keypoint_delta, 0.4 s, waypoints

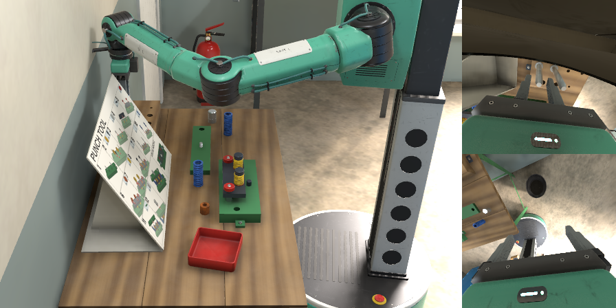R 36 627 2008, 0 100 0, 14 0 99, 110. L -294 802 1584, 0 100 0, -3 0 100, 34. Base. Camera 962, 1 53 85, 100 -2 0

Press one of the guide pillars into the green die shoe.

R500500500500499499500499499 L500535500500501501500501501 B500500500
